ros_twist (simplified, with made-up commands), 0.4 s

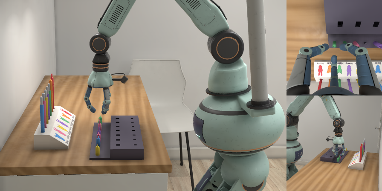R 426 -49 69, 1 0 -100, 52 86 0, 34, tips 0 -25 146, 21 13 146, -22 13 147. Base. Camera 414 1594 558, -9 -96 -26, -100 9 2

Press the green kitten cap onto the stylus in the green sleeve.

twist: {linear: {x: -0.001, y: 0.000, z: -0.023}, angular: {x: 0.00, y: 0.00, z: 0.00}}
gripper: {position: 0.030}
thumb: {thumb_x: 0.000, thumb_y: 0.015, thumb_z: 0.002}
index: {index_x: -0.008, index_y: -0.006, index_z: 0.000}
middle: {middle_x: 0.010, middle_y: -0.005, middle_z: 0.000}
cmd_vel: {linear: {x: 0.000, y: 0.000}, angular: {z: 0.000}}
